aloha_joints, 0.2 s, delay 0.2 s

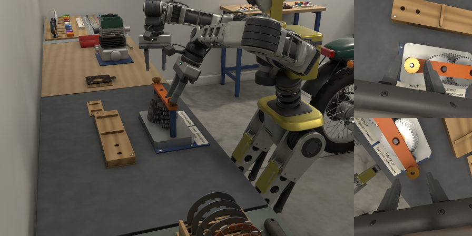R joints 100 32 -82 99 -79 102 -8, 430 -111 213, 0 0 -100, 97 -25 0, 48. L joints 120 37 -109 125 -100 74 88, 424 105 179, 47 -2 -88, -4 -100 0, 40. Torso joints 372. Base. Camera 710 1248 648, -23 -88 -42, -97 26 -1
[2.091, 0.640, -1.905, 2.189, -1.739, 1.284, 1.537, 0.37, 1.754, 0.561, -1.425, 1.721, -1.380, 1.785, -0.131, 0.43, 0.372, 0.000, 0.000, 0.000]

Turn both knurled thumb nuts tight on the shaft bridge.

[2.077, 0.688, -1.845, 2.043, -1.441, 1.268, 0.944, 0.44, 1.754, 0.561, -1.425, 1.722, -1.380, 1.785, -0.131, 0.43, 0.372, 0.000, 0.000, 0.000]
